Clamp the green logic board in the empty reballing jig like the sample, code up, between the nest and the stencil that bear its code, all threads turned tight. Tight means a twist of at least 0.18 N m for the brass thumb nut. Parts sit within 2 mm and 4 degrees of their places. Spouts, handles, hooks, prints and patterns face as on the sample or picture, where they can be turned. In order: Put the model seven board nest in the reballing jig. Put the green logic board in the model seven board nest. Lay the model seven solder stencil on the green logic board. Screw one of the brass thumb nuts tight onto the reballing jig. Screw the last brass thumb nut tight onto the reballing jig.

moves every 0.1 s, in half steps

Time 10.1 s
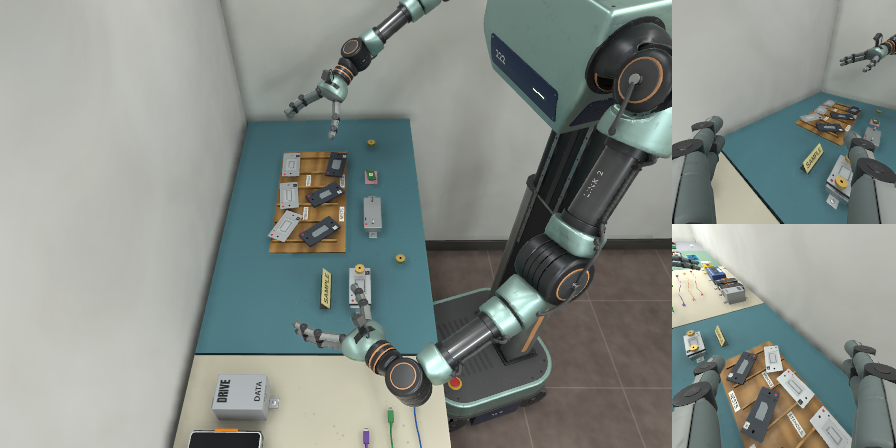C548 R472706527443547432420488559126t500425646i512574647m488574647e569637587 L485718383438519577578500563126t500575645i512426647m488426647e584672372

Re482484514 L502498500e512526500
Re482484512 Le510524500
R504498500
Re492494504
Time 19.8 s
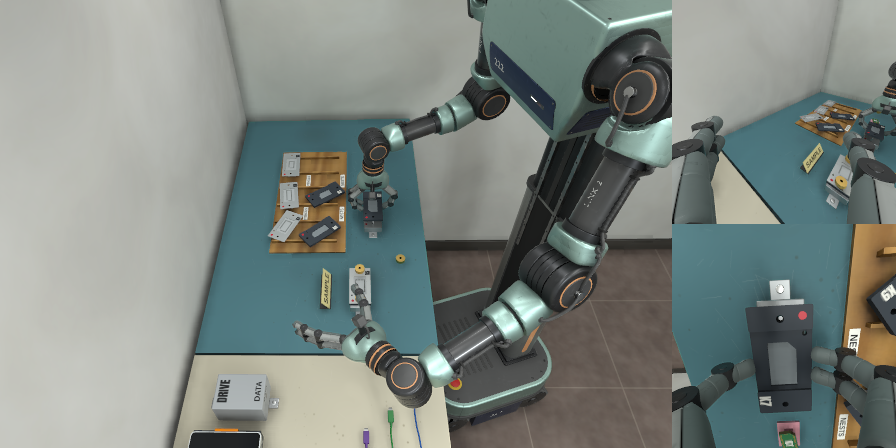C548 R514764498500600499400500503053t500464634i512534634m488534634e588686521 L485718383438518577578500563126t500575645i512426647m488426647e587677372

R502510502
R502510500
R502506500
R500502500
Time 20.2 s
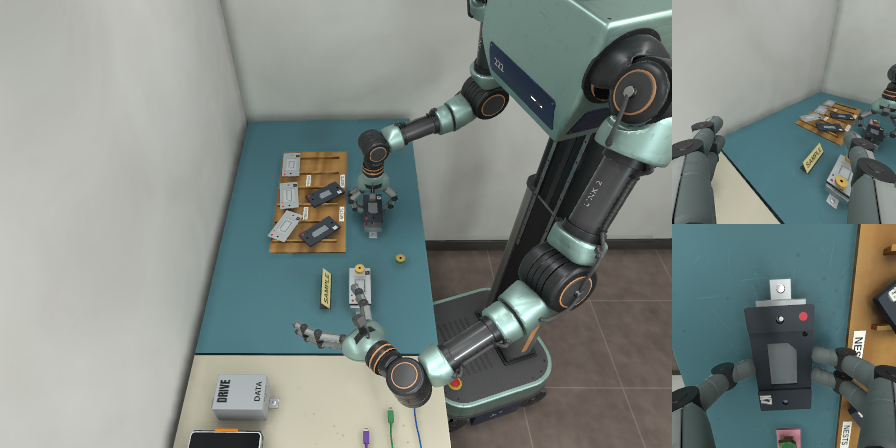C548 R514766498500600498400500502053t500464634i512534634m488534634e588686522 L485718383438519577578500563126t500575645i512426647m488426647e587677372

hold
hold
hold
R502492502
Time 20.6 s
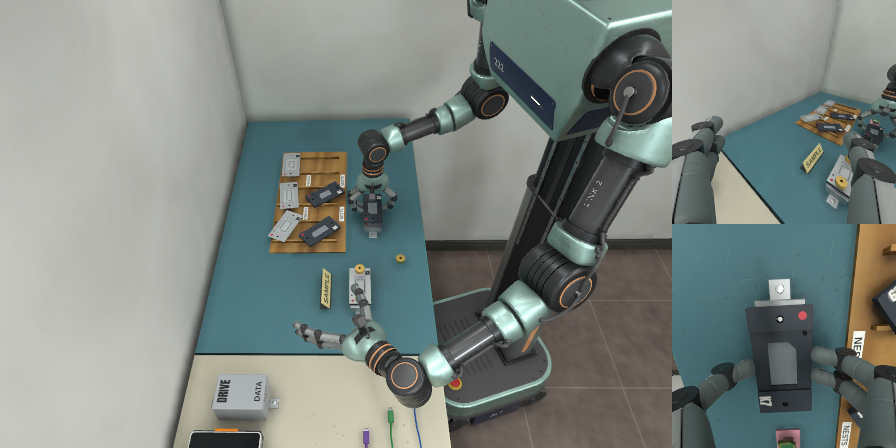C548 R514766498500600498400500502053t500464634i512534634m488534634e587686522 L485718383438519577578500563126t500575645i512426647m488426647e587677372

R502488502
R502490500
R502494500
hold
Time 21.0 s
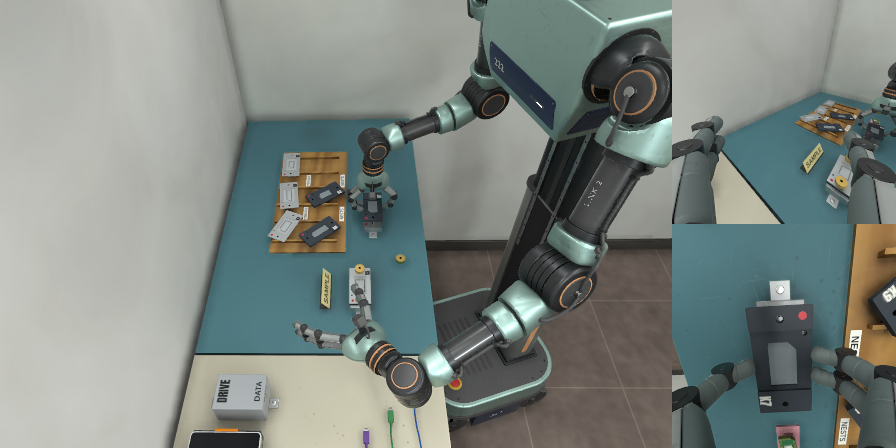C548 R514764498500600498400500502053t500464634i512534634m488534634e588686522 L485718383438518577578500563126t500575645i512426647m488426647e587677372

hold
R502498502
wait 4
R502500502
R502504502
R502508502
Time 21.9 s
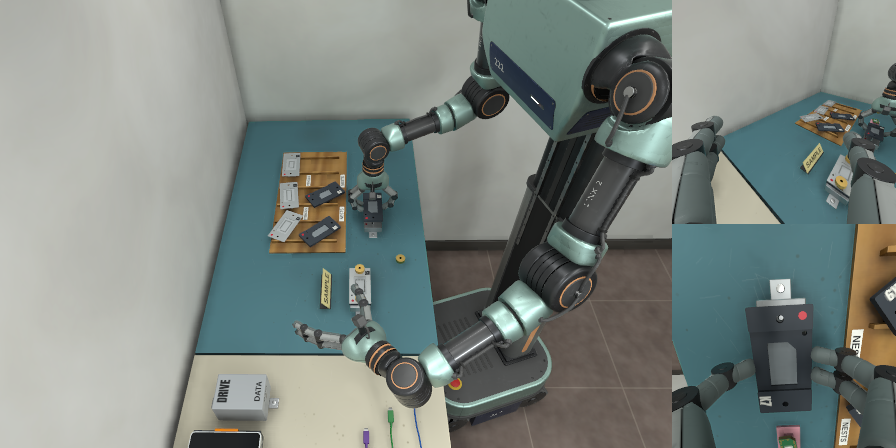C548 R514765499500600498400500502053t500464634i512534634m488534634e588686522 L485718383438519577578500563126t500575645i512426647m488426647e587677372

R500506502
hold
R502500500
hold
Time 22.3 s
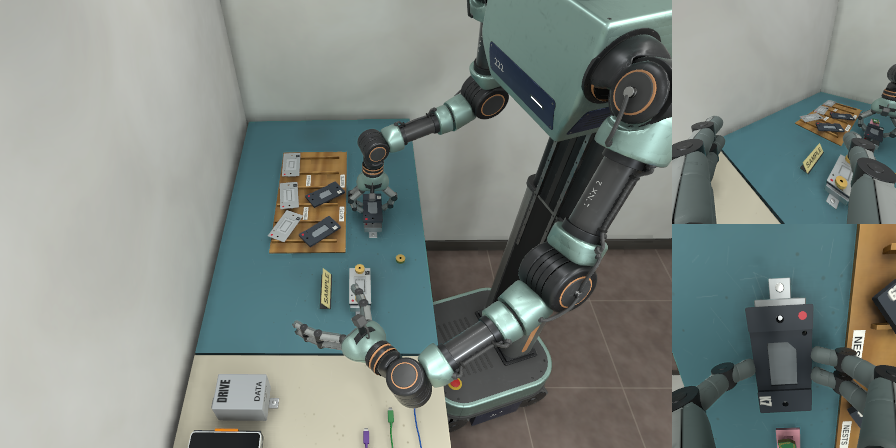C548 R514766499500600498400500502053t500464634i512534634m488534634e588686522 L485718383438519577578500563126t500575645i512426647m488426647e587677372

hold
hold
R502504502
R502510502
R500514502
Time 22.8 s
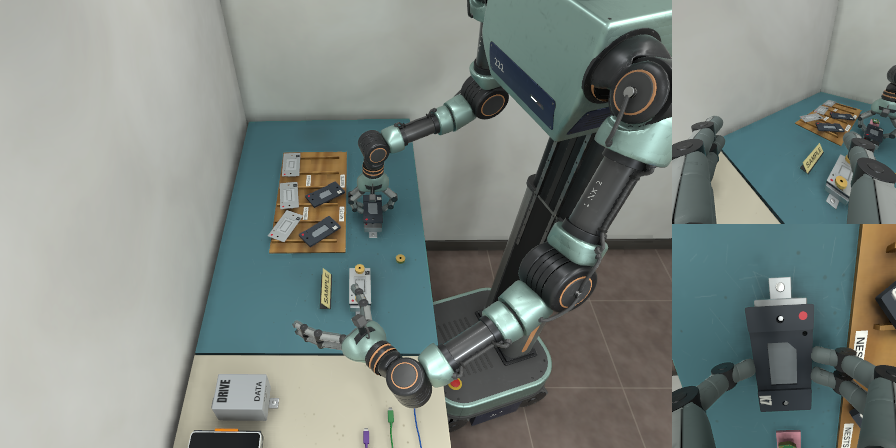C548 R514767499500600498400500503053t500464634i512534634m488534634e587686522 L485718383438519577578500563126t500575645i512426647m488426647e587677372

R502514500
R502508500
R502504500
hold
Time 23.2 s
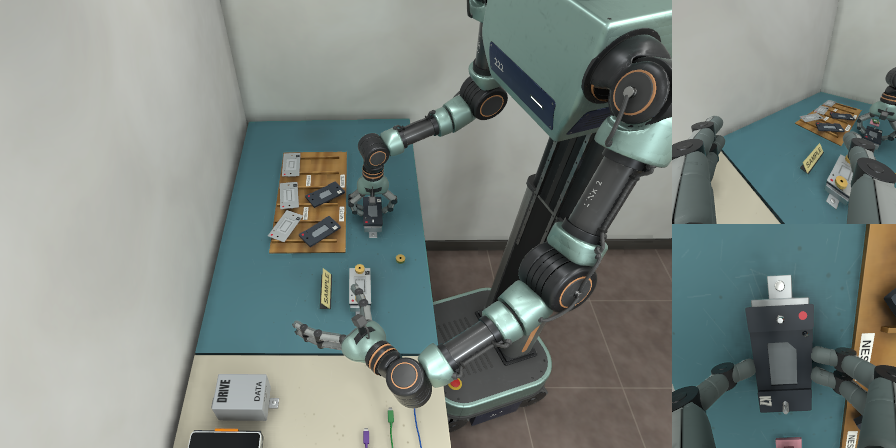C548 R514769499500600498400500502053t500464634i512534634m488534634e587686521 L485718383438519577578500563126t500575645i512426647m488426647e587677372

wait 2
Rt500502499i500498499m500499500
Rt500501500i500499500m500499500
Rt500499501i500502502m500502502
Rt500497504i500503504m500503504
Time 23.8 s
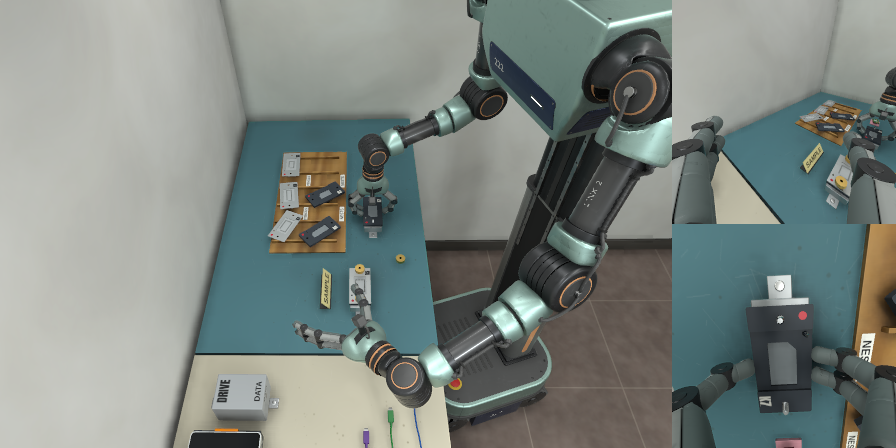C548 R514769498500600498400500503054t500463635i512535634m488535634e587686521 L485718383438519577578500563126t500575645i512426647m488426647e587677372

Rt500497505i500503505m500503505
hold
Rt500500501i500501502m500501502
Rt500501499
hold
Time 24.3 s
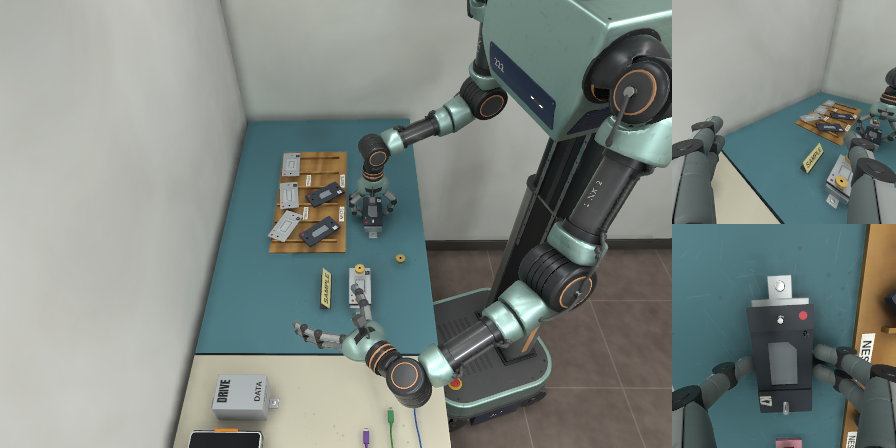C548 R514769498500600498400500502060t500461639i512538639m488538639e587686521 L485718383438519577578500563126t500575645i512426647m488426647e587677372

Rt500500499
R502488502
R502470502
R502450512502500504500
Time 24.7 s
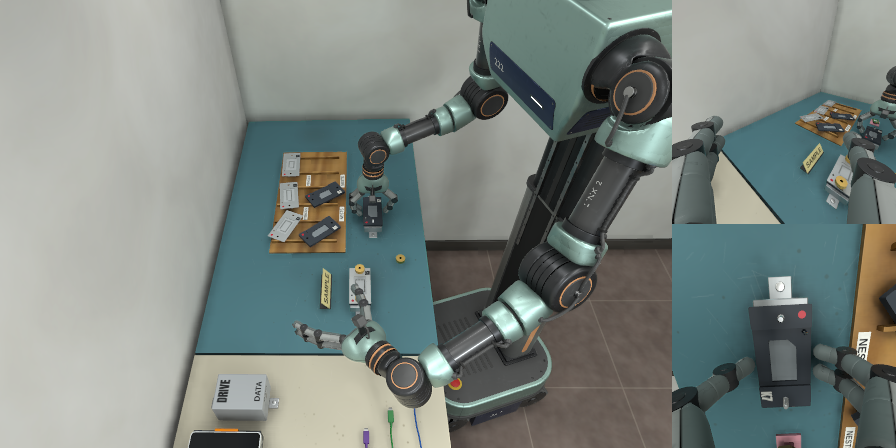C548 R514767499500600498400500502060t500461638i512538639m488538639e587686522 L485718383438518577578500563126t500575645i512426647m488426647e587677372

R507438532506498510500
R513440560508494516500
R518458586510492520500
R518478602513490524500
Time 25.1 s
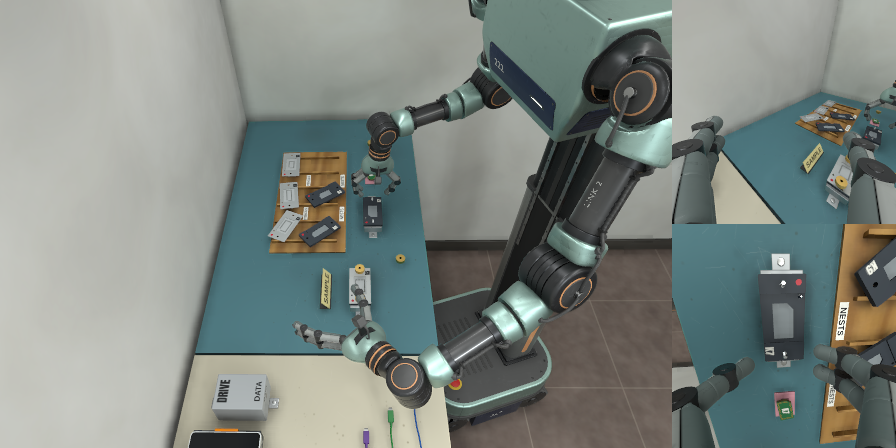C548 R516756509490599503401490499060t500461638i512538639m488538639e596683532 L485718383438518577578500563126t500575645i512426647m488426647e587677372

R520492606515490526500
R520498606515490526500
R518500598513490524500
R514504582510492518500
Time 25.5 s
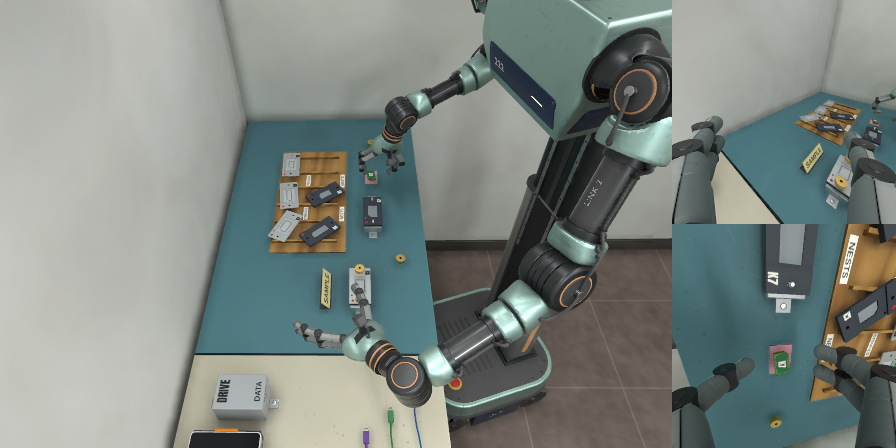C548 R519755531472595511404473490060t500461638i512538639m488538639e604672553 L485718383438519577578500563126t500575645i512426647m488426647e587677372

R511512560508496512500
R507514536
R504508516
hold
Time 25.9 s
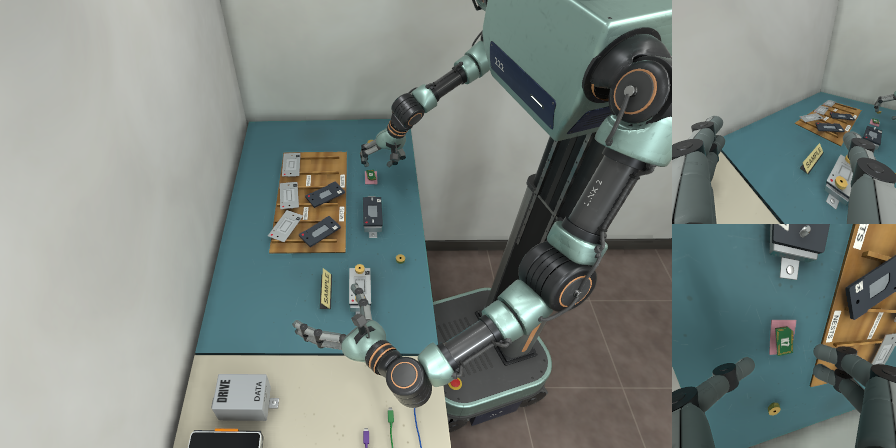C548 R520757540467593514406469487060t500461638i512538639m488538639e605667559 L485718383438519577578500563126t500575645i512426647m488426647e587677372

R504500500
hold
R502500500
hold
hold
